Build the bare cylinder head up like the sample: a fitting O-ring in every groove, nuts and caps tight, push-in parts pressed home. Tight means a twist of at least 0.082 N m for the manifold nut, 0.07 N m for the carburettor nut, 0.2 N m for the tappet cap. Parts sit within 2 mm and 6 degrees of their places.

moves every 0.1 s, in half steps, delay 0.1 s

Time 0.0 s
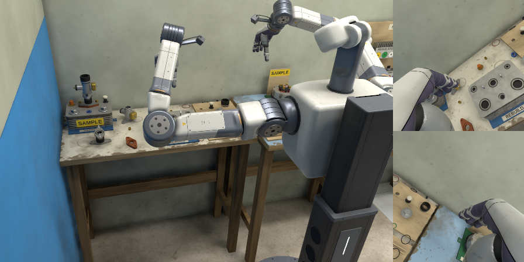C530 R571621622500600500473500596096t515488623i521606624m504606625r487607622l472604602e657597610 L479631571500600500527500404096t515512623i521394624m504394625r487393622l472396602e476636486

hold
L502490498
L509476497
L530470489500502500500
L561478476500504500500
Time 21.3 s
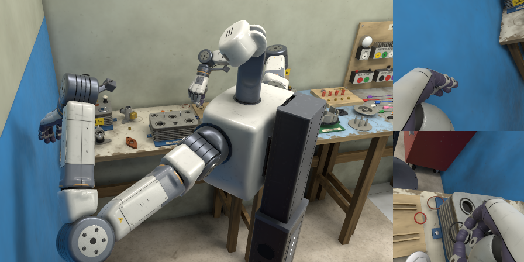C530 R507688628500600500461500408000t517542605i519555608m507544566r490542559l478541554e585625622 L420630454500600500580500440096t515512623i521394624m504394625r487393622l472396602e449640382

R395490462500518502500m500500497r500501498
R403508465500518502500i500497499
R427532473500516500500l500500499
R456550486500514500500m500501499r500500499
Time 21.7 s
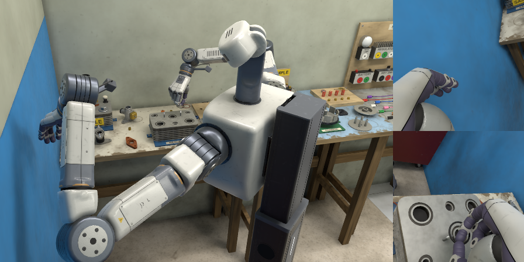C530 R485685620500600500450500413000t518542606i519554608m507544563r490543557l478542552e570621623 L420631454500600500580500440096t515512623i521394624m504394625r487393622l472396602e449640382

R481550495500510502500
R494536499
R500522500
R500514500
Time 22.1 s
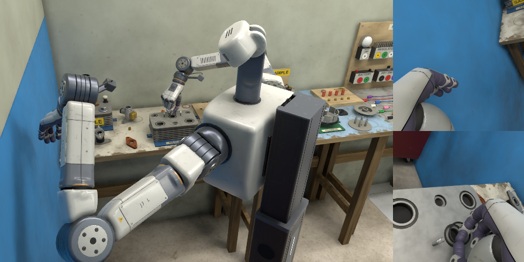C530 R479694618500600500444500417000t518542606i519554608m507545562r490543556l478542551e566624623 L420630455500600500580500440096t515512623i521394624m504394625r487393622l472396602e449640382

R500508500
hold
hold
hold
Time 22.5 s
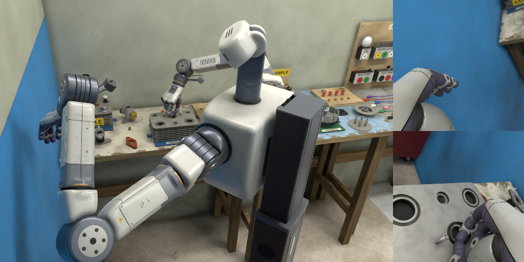C530 R479696618500600500444500417000t518542606i519554608m507545562r490543556l478542551e565625623 L420631455500600500580500440096t515512623i521394624m504394625r487393622l472396602e449640382

hold
R500500498
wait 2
R502500500
Rt500501499i500499499
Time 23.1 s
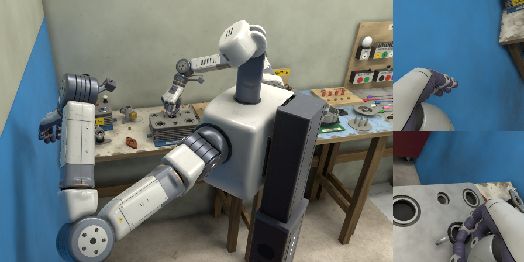C530 R479696618500600500444500417000t518542606i519554608m507545562r490543556l478542551e565625623 L420631455500600500580500440096t515512623i521394624m504394625r487393622l472396602e449640382

Rt500499500i500501500
Rt500496500i500503500
Rt500494500i499506500
Rt500494500m500499505r500499502l501498502
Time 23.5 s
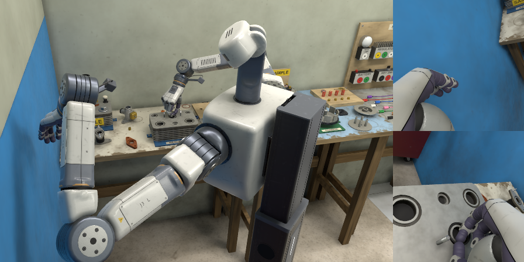C530 R479696618500600500444500417000t518540606i519555608m507545562r490543556l478542551e566625623 L420631455500600500580500440096t515512623i521394624m504394625r487393622l472396602e449640382

Rt500495501m500498507r500498506l501498505
Rm500499508r500499505l500499504
R500498500m500500506r500499503l500499503
R500488500m500500502r500500502l500500502e502488498
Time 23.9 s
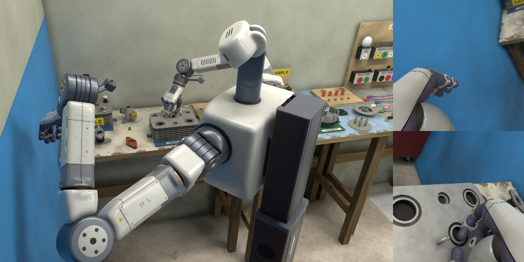C530 R479696618500600500444500417003t517534606i518561608m507544569r490541561l478540555e566625623 L420631455500600500580500440096t515512623i521394624m504394625r487393622l472396602e449640382

R500474500m500500502
R498464500m500500502r500500502l501500502
R500464500r500500502
R500476500l500500502
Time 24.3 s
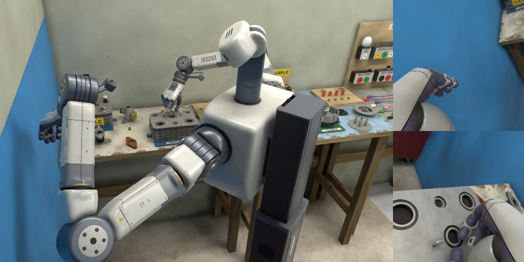C530 R479691618500600500444500417004t518533607i518561608m507544573r490541563l479539557e566623623 L420631454500600500580500440096t515512623i521394624m504394625r487393622l472396602e449640381

Rr500500502l500500502
hold
hold
R500492500500504500500t500499500i500501500
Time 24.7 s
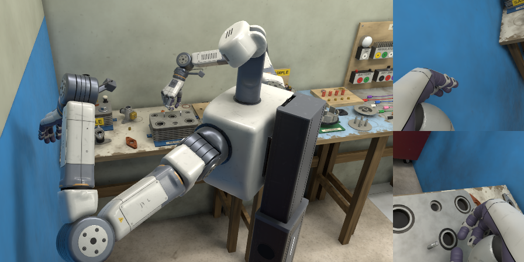C530 R479689618500600500444500417004t518533607i518561608m507544573r490541565l479539560e567622623 L420631455500600500580500440096t515512623i521394624m504394625r487393622l472396602e449640381

R502484500500508500500
R504480499500518500500
R511484496500526500500
R517488495500532500500e545484496
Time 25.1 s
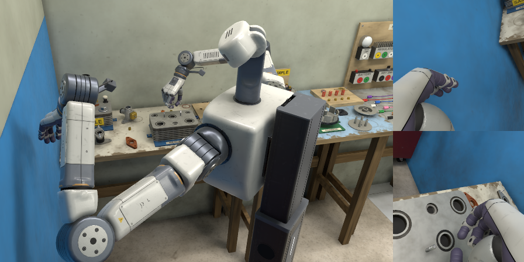C530 R480686618500600500437500422005t517532607i518562608m507544574r490541566l479539560e569621623 L420631455500600500580500440096t515512623i521394624m504394625r487393622l472396602e449640381

R523492494500538500500e552488495
R526496492500540500500
R528500493500540500500
R528504493500540500500
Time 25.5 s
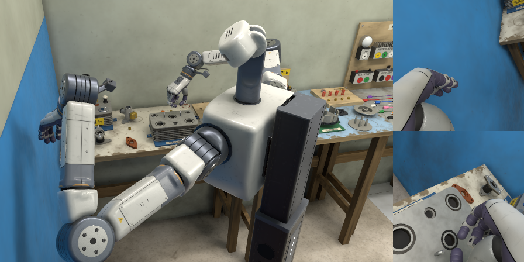C530 R485684616500600500417500445005t517532607i518562608m507544574r490541566l479539560e582620622 L420631454500600500580500440096t515512623i521394624m504394625r487393622l472396602e449640382

R528504493500540500500e559516490
R528504493500540500500e555520489
R528506493500542500500e551526488
R526506492500542500500
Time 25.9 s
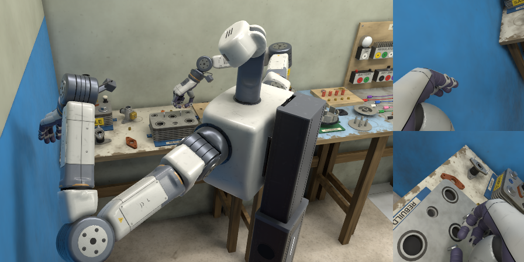C530 R490685615500600500406500467005t517532607i518562608m507544574r490541566l479539560e591622620 L420631455500600500580500440096t515512623i521394624m504394625r487393622l472396602e449640382

R526508492500542500500
R525506494500540500500
R526508492498542500500
R528508493498542500500
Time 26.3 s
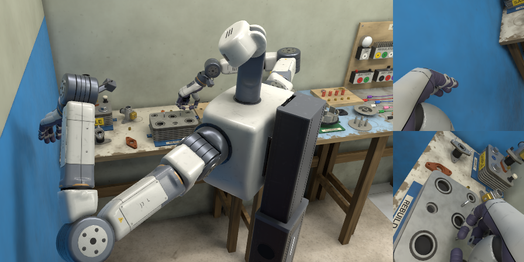C530 R496687614500600500400500499005t517532607i518562608m507544574r490541566l479539560e601627617 L420631454500600500580500440096t515512623i521394624m504394625r487393622l472396602e449640382

R526508492500542500500
R525508494500540500500
R525508494500540498500
R526508492500542498500
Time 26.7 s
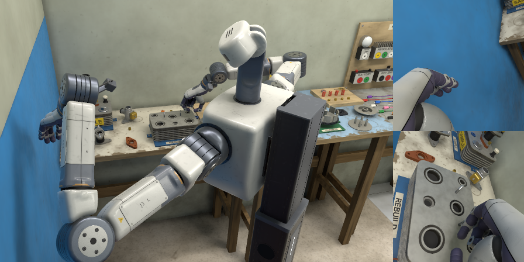C530 R501688612500600500404500527005t517532607i518562608m507544574r490541566l479539560e607630614 L420631455500600500580500440096t515512623i521394624m504394625r487393622l472396602e449640382

R526510492500542500500
R525510494500542500500
R525512494500540500500
R523512494500540500500
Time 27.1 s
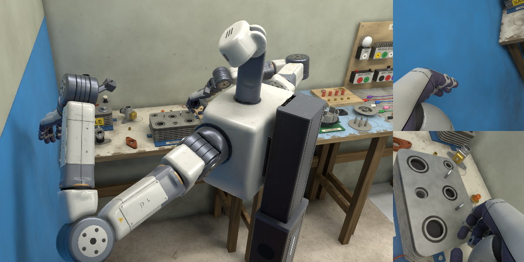C530 R507690611500600500416500554005t517532607i518562608m507544574r490541566l479539560e609631613 L420630455500600500580500440096t515512623i521394624m504394625r487393622l472396602e449640382

R523514494500542500500
R523514494500542500500
R522516492498542500500
R521518494498540498500
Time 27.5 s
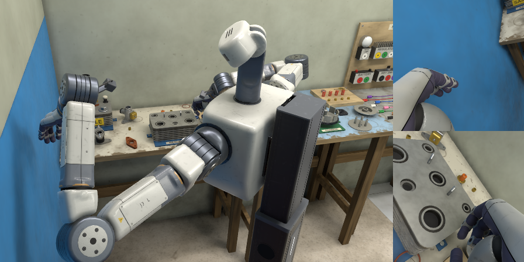C530 R511693610499600500435500576005t517532607i518562608m507544574r490541566l479539560e607631614 L420631455500600500580500440096t515512623i521394624m504394625r487393622l472396602e449640382

R519520493500540498500
R517522495500542500500
R517522495500542500500
R515524496500540500500
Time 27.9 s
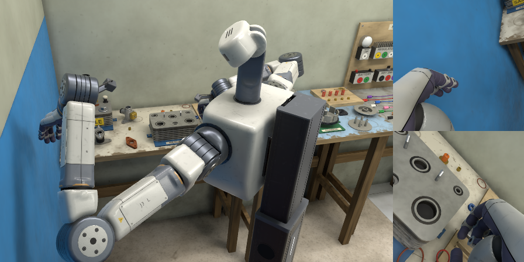C530 R515697608500600500456500590005t517532607i518562608m507544574r490541566l479539560e603630616 L420631455500600500580500440096t515512623i521394624m504394625r487393622l472396602e449640382

R513524496500540498500
R511526498500542498500
R509526497500542500500
R504526499500538500500e449496516
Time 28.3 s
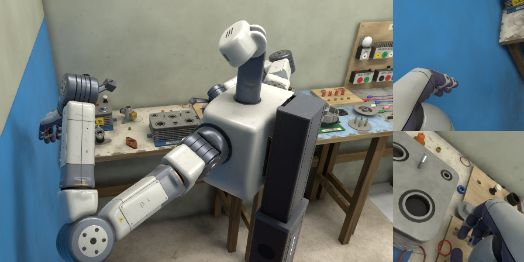C530 R517702608500600500483500599005t517532607i518562608m507544574r490541566l479539560e594630620 L420630455500600500580500440096t515512623i521394624m504394625r487393622l472396602e449640382

R502522498500532500500e451496512
R502518500500526498500
R502514498500520500500
R500508500500512500500
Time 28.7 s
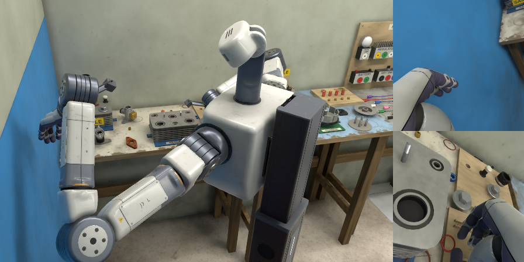C530 R518707608500600500506500600005t517532607i518562608m507544574r490541566l479539560e583630622 L420631455500600500580500440096t515512623i521394624m504394625r487393622l472396602e449640382

hold
hold
hold
R500512500
R500526502
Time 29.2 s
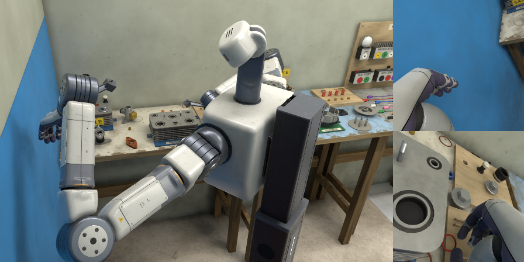C530 R518707608500600500508500600005t517532607i518562608m507544574r490541566l479539560e582630622 L420630455500600500580500440096t515512623i521394624m504394625r487393622l472396602e449640382

R502534502
R500532502
R500524500
R500516500
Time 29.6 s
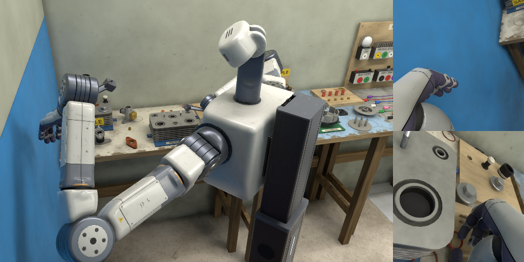C530 R518713608500600500508500600005t517532607i518562608m507544574r490541566l479539560e581632623 L420631455500600500580500440096t515512623i521394624m504394625r487393622l472396602e449640382

hold
R500504500
R500504500
hold
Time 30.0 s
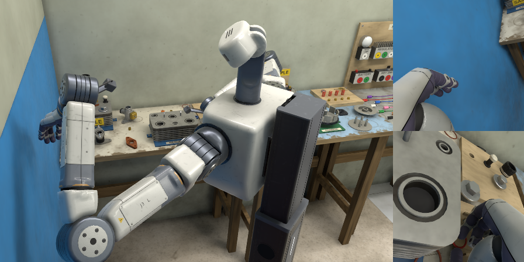C530 R518714608500600500508500600005t517532607i518561607m507544574r490541566l479539560e580633623 L420630454500600500580500440096t515512623i521394624m504394625r487393622l472396602e449640382

R500504500498500500500
hold
hold
R500502500
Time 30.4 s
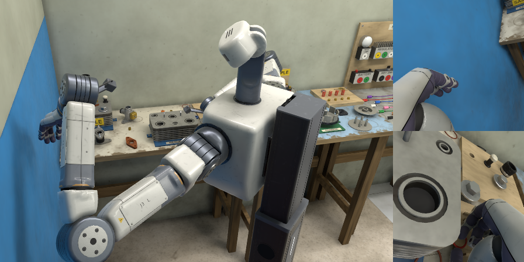C530 R518714608500600500508500600005t517532606i518561607m507544574r490541566l479539560e580633623 L420631454500600500580500440096t515512623i521394624m504394625r487393622l472396602e449640382

R500500500t500505500i500496501
hold
Ri500495501
Ri501495500
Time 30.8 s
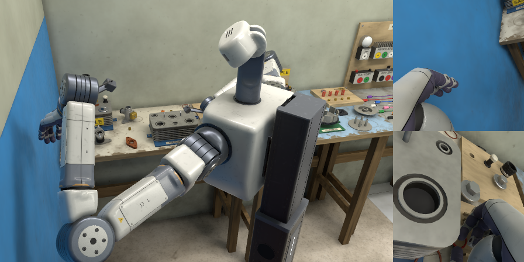C530 R518714608500600500508500600000t517536606i518558608m507544574r490541566l479539560e580633623 L420631455500600500580500440096t515512623i521394624m504394625r487393622l472396602e449640382

Rt500501500i501495500
Ri501495500
Rt500499500i500496500
Rt500501499i500498499l500500499
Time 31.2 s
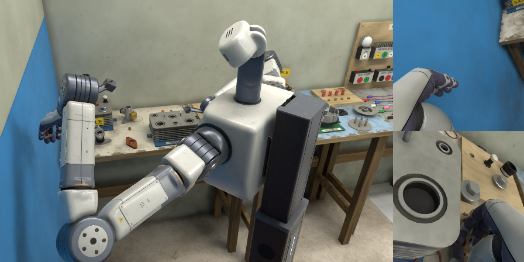C530 R518714608500600500508500600000t517538607i519553608m507544574r490541566l479539560e580633623 L420630454500600500580500440096t515512623i521394624m504394625r487393622l472396602e449640382

Rt501505497i501496497m500500497r500500497l500500497
Rl501500497
Rm500500497
Rm500500497r500500497l501501498
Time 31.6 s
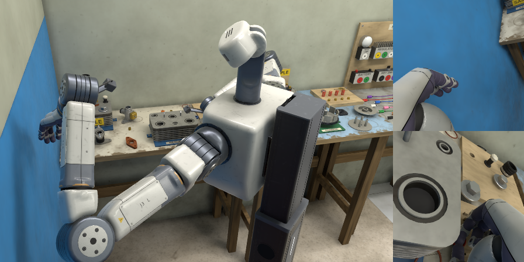C530 R518714608500600500508500600000t518538606i520551607m507544571r490541563l479539557e580633623 L420630454500600500580500440096t515512623i521394624m504394625r487393622l472396602e449640382

Rm500500497l501500498
Rt500503499i500497499m500500497r499500497l500500498
Rt500502500i499498500m500500497r499500497l500500498
Rr499501498
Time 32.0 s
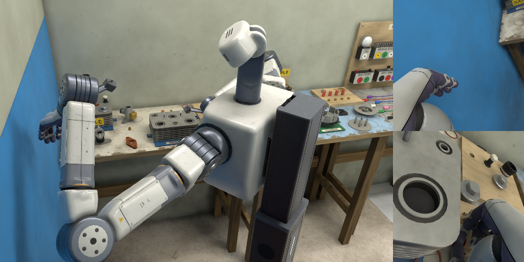C530 R518714608500600500508500600000t518538606i520551607m507544568r490541560l479540555e580633623 L420630454500600500580500440096t515512623i521394624m504394625r487393622l472396602e449640382

R502498500m499500500r500501500l500501500
R502492500t501503499i501498499m500500501
R500486500
R500480500
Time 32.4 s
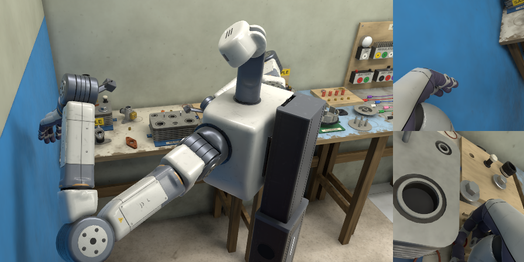C530 R518714608500600500508500600000t517539606i519551608m506544567r490541559l479540554e581633623 L420631455500600500580500440096t515512623i521394624m504394625r487393622l472396602e449640382

R500476500e507488497
R500474500e506484499
R500480500
R500490500
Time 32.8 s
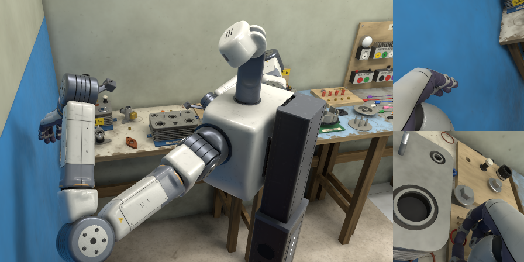C530 R518709608500600499508501600000t518539606i520551608m507544567r490541560l479541554e582631622 L420631455500600500580500440096t515512623i521394624m504394625r487393622l472396602e449640381

Rt500502499i500497498m500500501
hold
hold
R498484500500498500500m500500499
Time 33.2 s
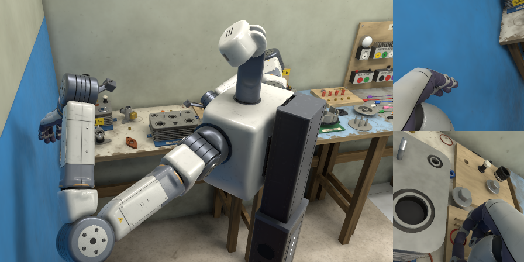C530 R518708608500600499508501600000t518540606i520550608m507544568r490541560l479541554e582630622 L420631455500600500580500440096t515512623i521394624m504394625r487393622l472396602e449640382

R496466501500494500500i500499499
R487446502500490500500
R477432502500486500500m500500501
R455422504500482500500r500500501
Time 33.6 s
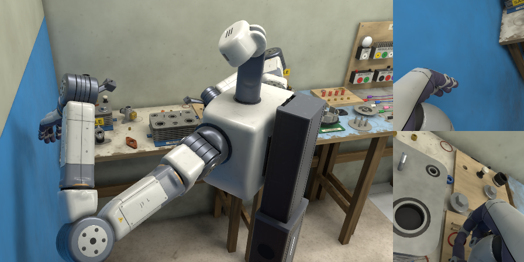C530 R516700608500600499503501600000t517540606i519551607m507544567r490541560l479541554e585627622 L420630455500600500580500440096t515512623i521394624m504394625r487393622l472396602e449640382

R430424506500478500500e463462502
R405440508500478500500e434458505
R391456508500478500500
R387472509500478500500
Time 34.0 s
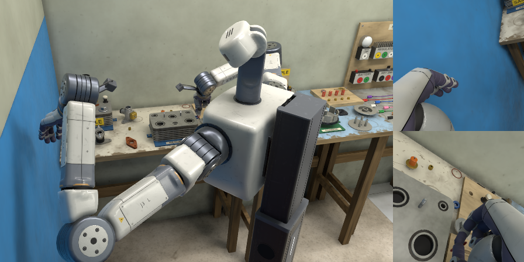C530 R501686609500600499488501599000t517540606i519551607m507544568r490541560l479541554e574620623 L420630454500600500580500440096t515512623i521394624m504394625r487393622l472396602e449640382

R385480511500476500500
R383486510500476500500t500503499e416482494
R383492510500476502500i501497499m500500499r500500499e417486490
R391512510502478502500t501504498i501496498m500500498r500500498l500500499e423498489
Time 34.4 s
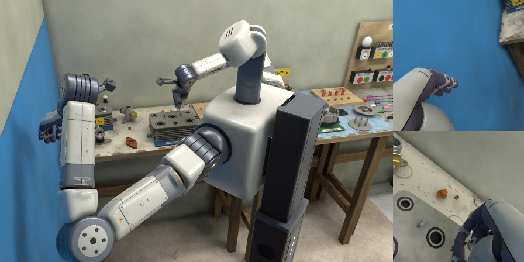C530 R480682611501600499474501597000t517540606i519551607m507544568r490541560l479541554e561617622 L420630455500600500580500440096t515512623i521394624m504394625r487393622l472396602e449640382

R405534508502480502500r500501498e429510488
R434552505502482502500t501505498m500500497r500501498l500501498e452526494
R465558504500486502500r500501498e472528497
R489550502500492500500m500501498r500501498l500501498
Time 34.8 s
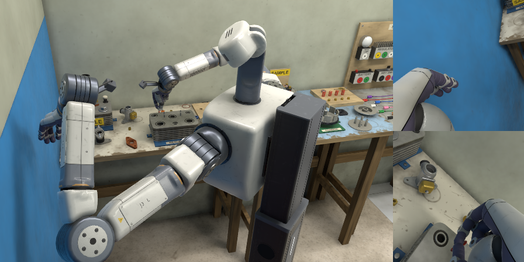C530 R461687613500600500460500592000t517540606i520550608m507544566r490542558l478541553e547618620 L420631454500600500580500440096t515512623i521394624m504394625r487393622l472396602e449640382

R500536502m500501498
R502522500t501504498m500501499
R502516500
hold
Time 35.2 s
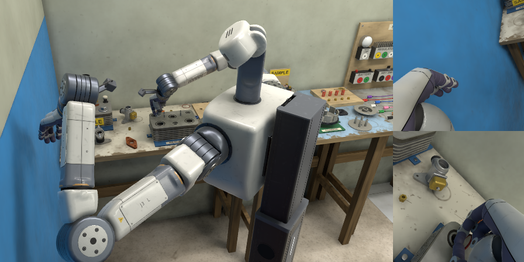C530 R460695613501600500457500590000t517540606i520550608m507545563r490543557l478542551e545622620 L420630454500600500580500440096t515512623i521394624m504394625r487393622l472396602e449640382

Rr499500499
hold
Rt501502499i500498499
Rm500499502r500500501l501499501
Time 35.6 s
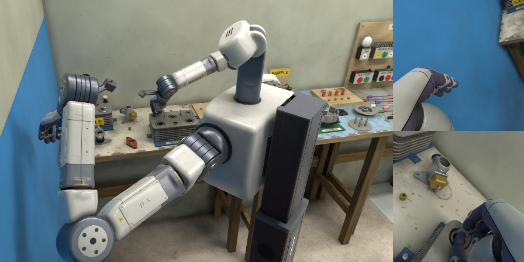C530 R460696613501600500457500590000t517540606i520550608m507545563r490543556l478542551e545623620 L420631455500600500580500440096t515512623i521394624m504394625r487393622l472396602e449640382

Rt500501499i500499499m500499503r500499503l501499502
Rm500499503l501499503
Rt500503498i500498498m500500503r500499503
Rt501504497i501496497m499500500r501500500l501500500
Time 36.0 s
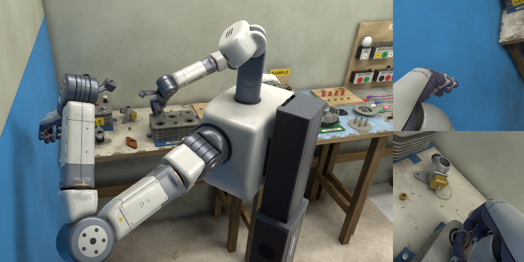C530 R460696613501600500457500590000t517539606i519551608m507544566r490542558l478541553e545623620 L420631455500600500580500440096t515512623i521394624m504394625r487393622l472396602e449640382

Rt501504498i501497498m500500501r501500500l501500500
Rt501500500i500502500m500500502r500500502l500500502
Rt500495501i499508501m500500506l500499504
Rt500493501i498509501m500500507r500497504l500499503
